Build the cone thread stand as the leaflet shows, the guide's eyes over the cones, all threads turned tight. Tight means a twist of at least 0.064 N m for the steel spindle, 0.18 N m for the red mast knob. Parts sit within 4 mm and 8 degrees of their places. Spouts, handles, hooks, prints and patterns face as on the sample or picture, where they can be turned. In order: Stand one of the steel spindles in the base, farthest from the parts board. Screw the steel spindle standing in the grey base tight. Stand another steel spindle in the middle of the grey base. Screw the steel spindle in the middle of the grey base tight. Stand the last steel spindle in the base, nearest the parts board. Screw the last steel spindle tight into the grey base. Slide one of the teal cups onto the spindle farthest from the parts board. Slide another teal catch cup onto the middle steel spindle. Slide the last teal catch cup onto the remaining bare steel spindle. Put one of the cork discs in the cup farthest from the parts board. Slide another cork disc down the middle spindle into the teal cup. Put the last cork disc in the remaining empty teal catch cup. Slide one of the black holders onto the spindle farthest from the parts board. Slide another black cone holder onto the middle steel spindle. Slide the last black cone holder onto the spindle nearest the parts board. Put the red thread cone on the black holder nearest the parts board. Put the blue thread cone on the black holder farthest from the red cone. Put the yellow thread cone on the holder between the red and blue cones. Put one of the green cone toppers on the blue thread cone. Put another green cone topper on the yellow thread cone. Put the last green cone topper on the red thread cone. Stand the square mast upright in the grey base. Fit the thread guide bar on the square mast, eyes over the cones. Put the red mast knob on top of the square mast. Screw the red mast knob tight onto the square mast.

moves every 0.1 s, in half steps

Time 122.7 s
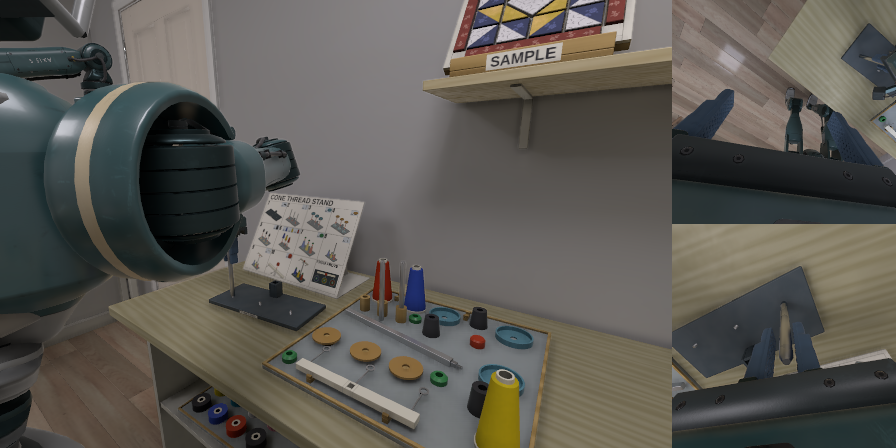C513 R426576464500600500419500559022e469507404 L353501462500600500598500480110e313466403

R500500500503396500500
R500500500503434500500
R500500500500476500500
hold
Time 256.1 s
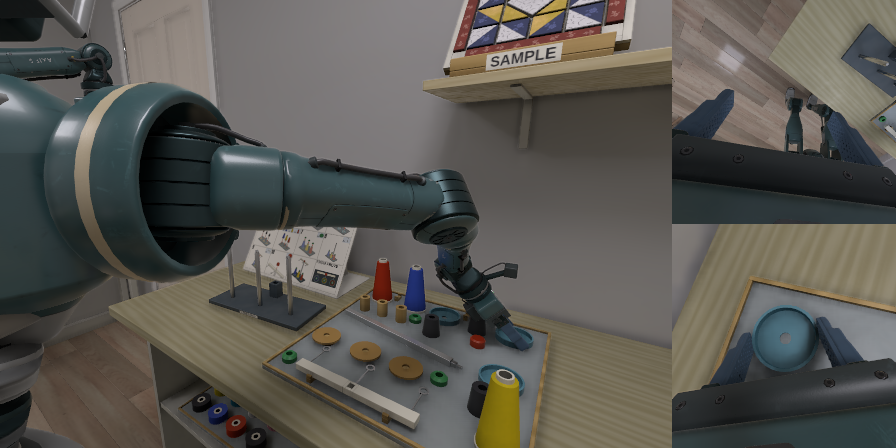C513 R598602408567574491487500401073e533520357 L353501462500600500598500480110e313466403

R500488500
R500474500
R493456502
R483442504500496500500
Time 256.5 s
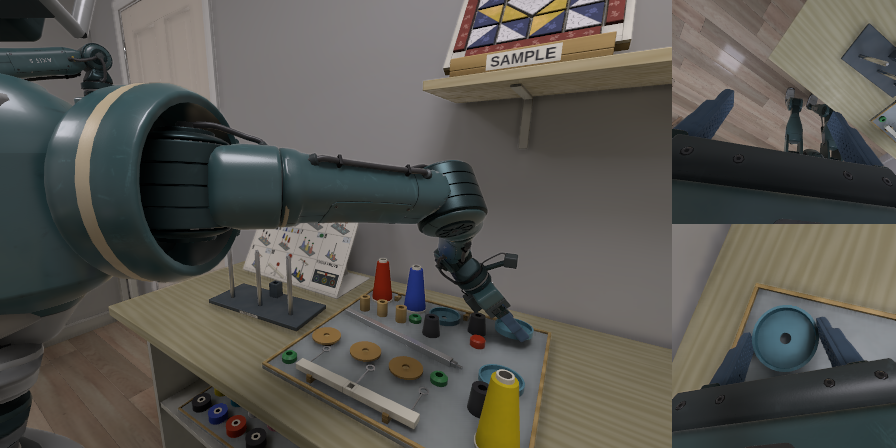C513 R597595409567574491487500401073e535517355 L353501462500600500598500480110e313466403

R464432508500492500500
R444428512500488500500e514456462 Le500500500
R426430518500486500500
R415438521500484500500
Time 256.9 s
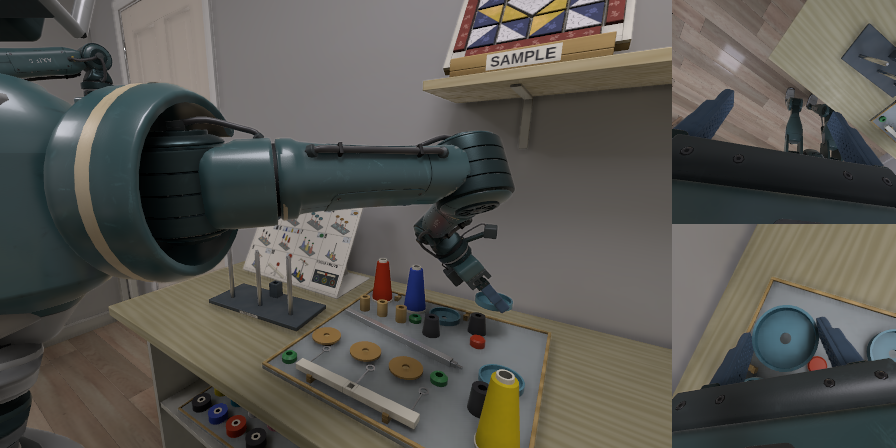C513 R584580412567574498497500400073e538508346 L353501462500600500598500480110e313466403

R407446522500482500500
R402452524500480500500
R398458525498480499500
R398464525497480500500
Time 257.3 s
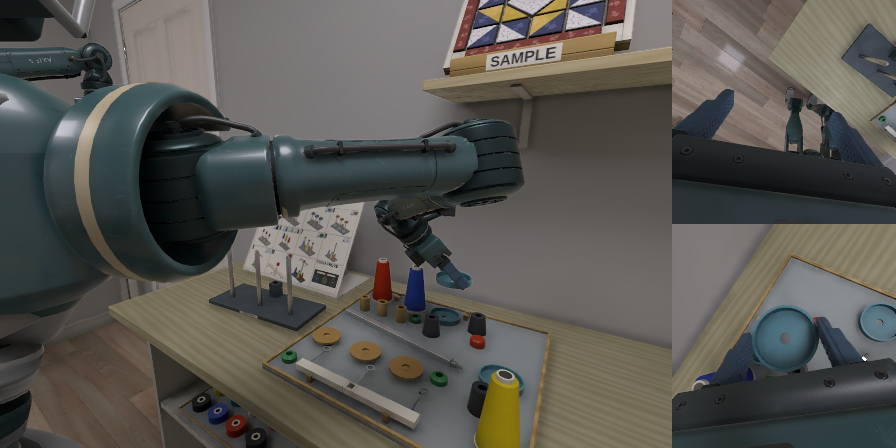C513 R562570417567574508511500401073e539505343 L353501462500600500598500480110e313466403

R397468527499480502500e494480519
R395470526500478500500
R394472524500478500500
R393476526500480500500
